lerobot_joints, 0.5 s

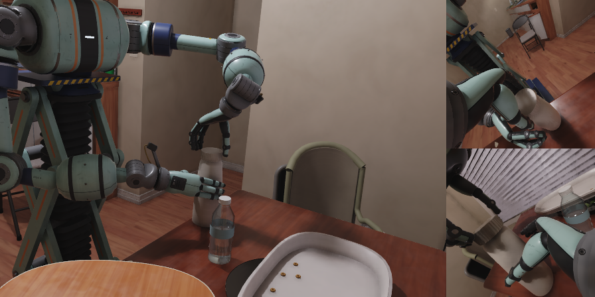R joints 9 11 -45 96 -151 21 -119, 458 138 878, 0 94 -34, 100 0 0, 96, tips 15 -12 123, 21 103 125, 4 106 125, -13 106 121. L joints 90 30 -106 88 119 -97 -129, 459 159 979, 1 -1 -100, 100 -6 1, 80, tips 16 0 125, 21 -95 125, 3 -95 125, -13 -95 122. Torso joints 482. Camera 1022 -782 1306, -47 84 -28, 86 51 9
{"right_j1.pos": 8.7, "right_j2.pos": 10.8, "right_j3.pos": -45.0, "right_j4.pos": 96.4, "right_j5.pos": -150.8, "right_j6.pos": 20.6, "right_j7.pos": -118.9, "right_grip.pos": 100, "right_thumb_x.pos": 15.2, "right_thumb_y.pos": -12.1, "right_thumb_z.pos": 123.0, "right_index_x.pos": 21.4, "right_index_y.pos": 103.4, "right_index_z.pos": 125.0, "right_middle_x.pos": 4.3, "right_middle_y.pos": 106.2, "right_middle_z.pos": 125.0, "right_ring_x.pos": -12.6, "right_ring_y.pos": 106.5, "right_ring_z.pos": 121.3, "left_j1.pos": 90.3, "left_j2.pos": 30.2, "left_j3.pos": -105.6, "left_j4.pos": 87.5, "left_j5.pos": 119.1, "left_j6.pos": -96.6, "left_j7.pos": -128.9, "left_grip.pos": 83, "left_thumb_x.pos": 15.7, "left_thumb_y.pos": 0.4, "left_thumb_z.pos": 124.7, "left_index_x.pos": 20.6, "left_index_y.pos": -94.5, "left_index_z.pos": 125.3, "left_middle_x.pos": 3.5, "left_middle_y.pos": -94.5, "left_middle_z.pos": 125.4, "left_ring_x.pos": -12.8, "left_ring_y.pos": -94.5, "left_ring_z.pos": 121.9, "t1.pos": 482.4}

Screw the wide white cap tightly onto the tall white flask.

{"right_j1.pos": 6.4, "right_j2.pos": 24.6, "right_j3.pos": -40.0, "right_j4.pos": 114.2, "right_j5.pos": -145.6, "right_j6.pos": 27.4, "right_j7.pos": -114.1, "right_grip.pos": 100, "right_thumb_x.pos": 15.4, "right_thumb_y.pos": -12.9, "right_thumb_z.pos": 123.0, "right_index_x.pos": 21.5, "right_index_y.pos": 105.2, "right_index_z.pos": 124.1, "right_middle_x.pos": 4.4, "right_middle_y.pos": 105.9, "right_middle_z.pos": 125.0, "right_ring_x.pos": -12.6, "right_ring_y.pos": 106.0, "right_ring_z.pos": 121.7, "left_j1.pos": 97.5, "left_j2.pos": 35.5, "left_j3.pos": -103.3, "left_j4.pos": 94.0, "left_j5.pos": 127.8, "left_j6.pos": -96.4, "left_j7.pos": -116.4, "left_grip.pos": 83, "left_thumb_x.pos": 16.0, "left_thumb_y.pos": 1.2, "left_thumb_z.pos": 124.7, "left_index_x.pos": 20.5, "left_index_y.pos": -95.4, "left_index_z.pos": 125.3, "left_middle_x.pos": 3.4, "left_middle_y.pos": -94.1, "left_middle_z.pos": 125.3, "left_ring_x.pos": -12.7, "left_ring_y.pos": -94.7, "left_ring_z.pos": 121.9, "t1.pos": 481.5}
